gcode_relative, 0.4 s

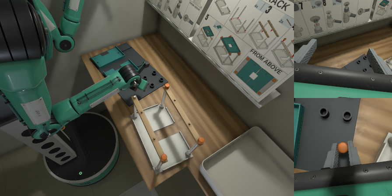R 446 -151 892, 44 19 -88, 41 -91 1, 21. L 556 156 1233, 75 -45 -48, -54 -84 -6, 110. Base. Camera 137 -609 1610, 34 44 -83, 84 -54 6

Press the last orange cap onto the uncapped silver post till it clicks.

T1 G91 G1 X-26.2 Y-44.9 Z67.8 A-0.1 B-0.1 C10.3 S0.5
T2 G91 G1 X-0.1 Y-0.3 Z0.1
